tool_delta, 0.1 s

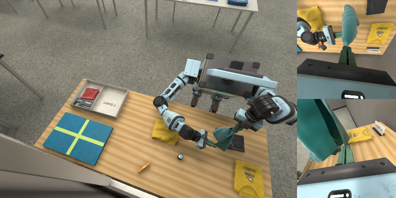R 402 956 258, 89 33 -31, -33 1 -94, 2. L 449 754 283, -19 97 -15, 82 7 -57, 2. Base. Camera 1136, -2 84 54, 100 2 0

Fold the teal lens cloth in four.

R500500500500500500498 L500500500500500500499 B500500500
